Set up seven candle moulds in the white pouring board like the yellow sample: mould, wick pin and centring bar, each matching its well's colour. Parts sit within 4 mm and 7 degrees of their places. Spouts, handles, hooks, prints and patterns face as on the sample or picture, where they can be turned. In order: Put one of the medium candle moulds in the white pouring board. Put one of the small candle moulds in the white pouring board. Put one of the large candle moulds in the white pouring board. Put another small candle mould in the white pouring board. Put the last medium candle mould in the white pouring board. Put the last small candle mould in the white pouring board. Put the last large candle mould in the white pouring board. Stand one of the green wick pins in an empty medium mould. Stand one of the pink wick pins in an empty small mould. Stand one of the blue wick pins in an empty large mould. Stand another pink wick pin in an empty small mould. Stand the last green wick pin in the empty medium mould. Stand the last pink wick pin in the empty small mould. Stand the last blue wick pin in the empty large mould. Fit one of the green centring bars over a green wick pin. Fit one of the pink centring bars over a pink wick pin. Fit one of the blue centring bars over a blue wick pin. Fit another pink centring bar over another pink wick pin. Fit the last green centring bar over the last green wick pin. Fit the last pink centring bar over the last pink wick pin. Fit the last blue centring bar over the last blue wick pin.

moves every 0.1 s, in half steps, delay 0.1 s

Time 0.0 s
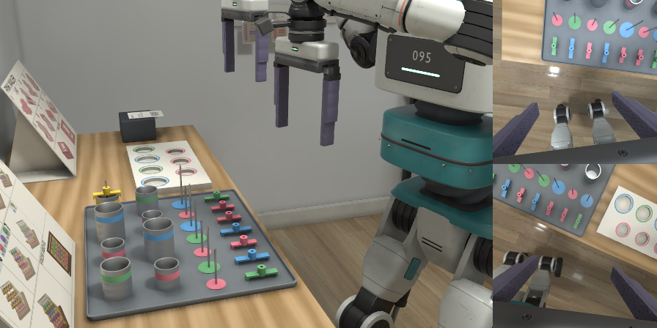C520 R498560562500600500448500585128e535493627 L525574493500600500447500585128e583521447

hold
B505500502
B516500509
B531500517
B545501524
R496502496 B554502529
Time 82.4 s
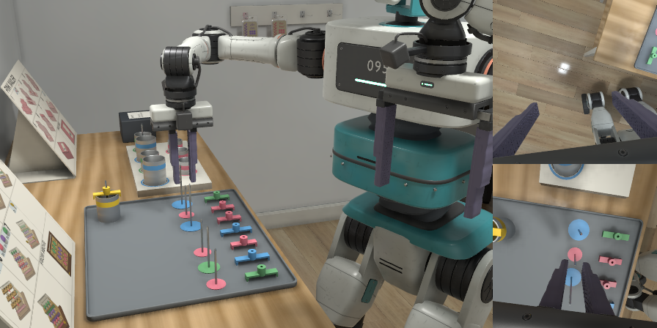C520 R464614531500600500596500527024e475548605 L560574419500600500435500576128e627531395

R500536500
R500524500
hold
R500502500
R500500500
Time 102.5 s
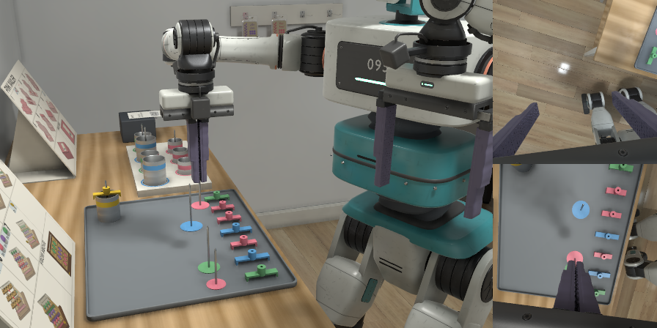C520 R475593493500600500596500527002e462542567 L560574418500600500435500576128e627531395

R479484599
R479498605
R477506606
R477510606
R477512606
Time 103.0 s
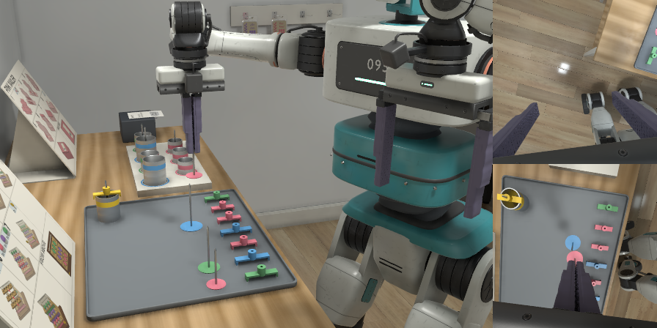C520 R470590520500600500596500527002e470544596 L560574419500600500435500576128e627531395

R479514605
R479514605
R476512605
R476512605e572508578
R477512606e574510568
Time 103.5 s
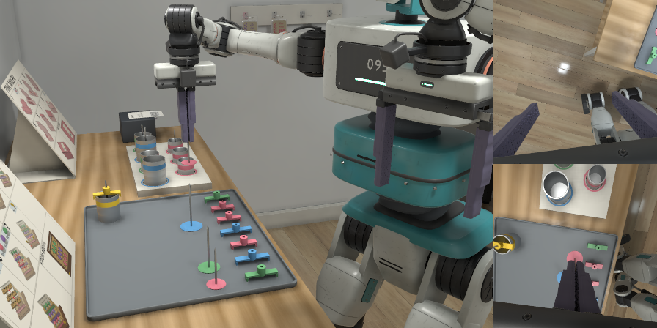C520 R464594549500600499596500527002e489546621 L560574419500600500435500576128e627531395

R477512606e575510559
R477512604e572508551
R477514604e567506542
R477514606e565504533
R477514606e559502527
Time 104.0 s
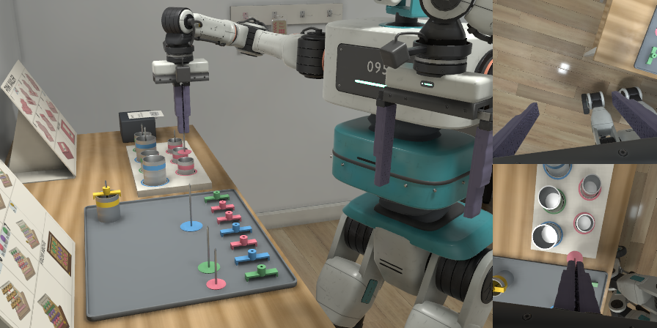C520 R458597578500600499596500527002e509548633 L560574419500600500435500576128e627531395

R477514604e558490523
R477514604
R479516599
R481520590
R485520564
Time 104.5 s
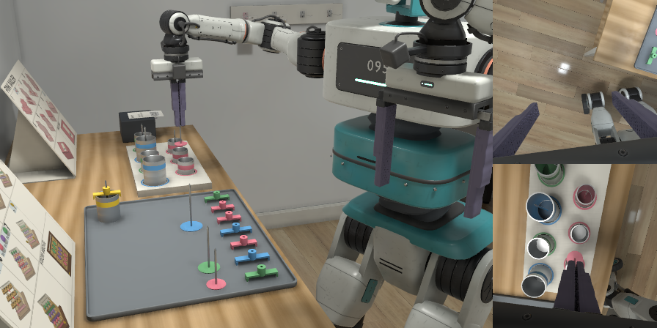C520 R453602606500600499596500527002e521546637 L560574419500600500435500576128e627531395

R491518541
R495510518
hold
hold
hold
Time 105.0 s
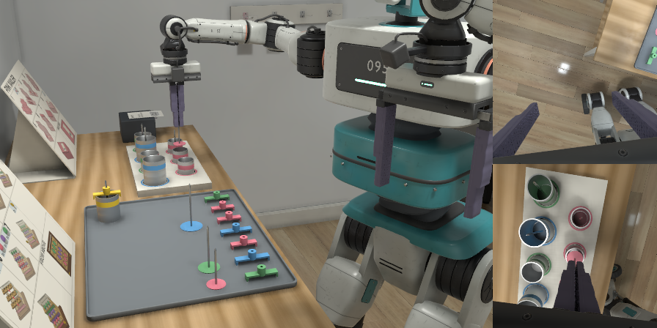C520 R451605614500600500596500527002e522545638 L560574419500600500435500576128e627531395

hold
R501512499
R503526497
R501528499e504506502
R500528500e501512501
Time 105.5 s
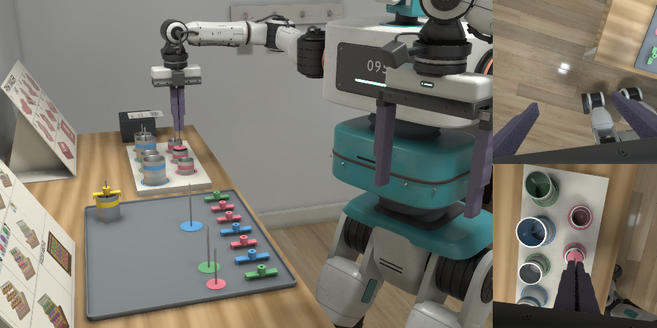C520 R451609614500600500596500527002e522546638 L560574419500600500435500576128e627531395

R500538500
R500546500
R500540500
R500528500500500500522
R500514500
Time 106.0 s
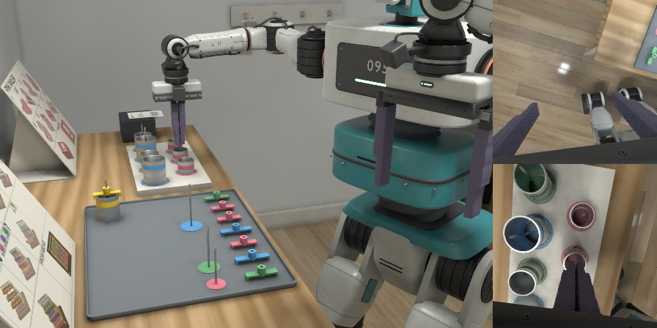C520 R451619614500600500596500527002e522547638 L560574419500600500435500576128e627531395

hold
hold
hold
hold
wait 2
R500484500
